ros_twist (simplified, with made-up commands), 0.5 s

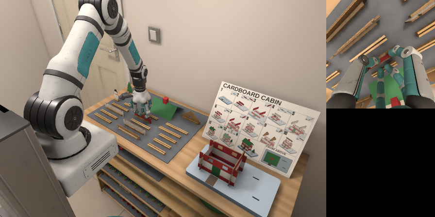R 565 126 860, 0 0 -100, 100 -7 0, 19, tips 0 -16 147, 41 -13 147, 11 15 147, -11 15 147, -41 -13 147. Base. Camera -161 -499 1577, 67 45 -59, 55 -84 -1

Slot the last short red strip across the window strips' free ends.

twist: {linear: {x: 0.001, y: 0.000, z: -0.026}, angular: {x: 0.00, y: 0.00, z: 0.00}}
gripper: {position: 0.019}
thumb: {thumb_x: 0.000, thumb_y: 0.000, thumb_z: 0.000}
index: {index_x: 0.000, index_y: 0.000, index_z: 0.000}
middle: {middle_x: 0.000, middle_y: 0.000, middle_z: 0.000}
ring: {ring_x: 0.000, ring_y: 0.000, ring_z: 0.000}
little: {little_x: 0.000, little_y: 0.000, little_z: 0.000}
cmd_vel: {linear: {x: 0.000, y: 0.000}, angular: {z: 0.000}}
